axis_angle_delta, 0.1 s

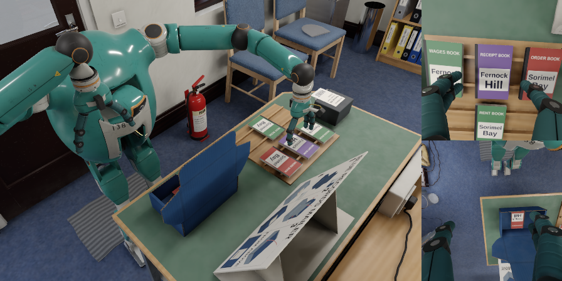R 335 -162 312, 0 0 -100, 0 100 0, 126, tips 0 -75 146, 12 74 147, -12 74 147. L 582 422 75, 13 0 -99, 1 -100 0, 102, tips 0 60 145, 12 -59 147, -12 -59 147. Base. Camera 971 -379 847, -53 49 -69, 70 71 -4

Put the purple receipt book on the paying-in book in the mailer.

right position: 0.0 0.0 0.0
left position: -0.2 -0.2 -2.9; rotation: 0.00 0.00 1.00 0.5; gripper: 8.6; thumb: 0.0 -0.7 0.0; index: 0.0 1.2 0.0; middle: 0.0 1.1 0.0
base: 0.0 0.0 0.0
